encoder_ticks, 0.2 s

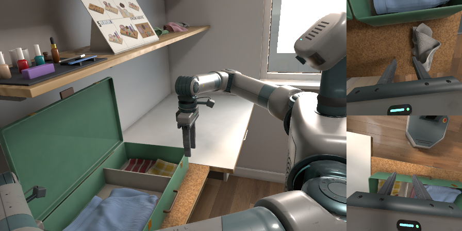R joints 90 51 -77 128 -82 100 -103, 470 -239 212, 0 0 -100, 0 100 0, 56. L joints 92 38 -95 70 92 -87 126, 733 325 128, -1 0 -100, -100 -6 1, 54. Torso joints 684. Base. Camera 190 645 738, 33 -86 -38, -94 -33 -7
3076,2631,1172,3506,1119,3191,882,56,3090,2478,970,2848,3100,1058,3479,54,684,0,0,2048

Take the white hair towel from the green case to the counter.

3076,2632,1172,3506,1119,3191,882,56,3090,2480,970,2852,3094,1062,3499,54,684,0,0,2048
